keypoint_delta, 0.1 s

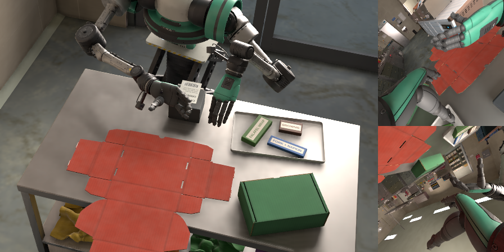R 1 1240 1217, 3 -30 -95, 98 18 -3, 96, tips 15 -12 123, 21 106 124, 4 106 125, -13 107 122, -28 104 102. L 171 1303 1294, 0 100 0, 45 0 89, 96, tips 15 12 123, 21 -106 124, 4 -106 125, -13 -107 122, -28 -104 102. Base. Camera 1474, 4 73 68, 100 -5 0

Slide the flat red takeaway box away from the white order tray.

R495489463442632520440577474t500500500i500500500r500500500l500500500 L500500500
